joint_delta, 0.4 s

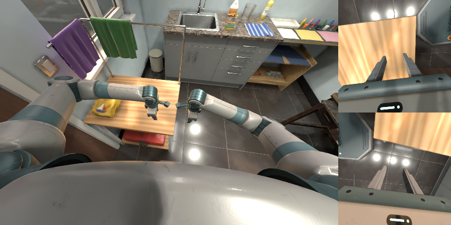R joints 41 29 -68 118 42 -102 -16, 483 -103 931, 14 0 -99, 99 -1 14, 55. L joints 64 34 -96 117 53 -82 -3, 490 122 929, 13 0 -99, -99 2 -13, 55. Torso joints 902. Base. Head 4 60. Camera 123 6 1610, 50 3 -87, 7 -100 0

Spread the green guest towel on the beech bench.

R500501500500500501500500 L500499500499500499500500 B489518580 E500500
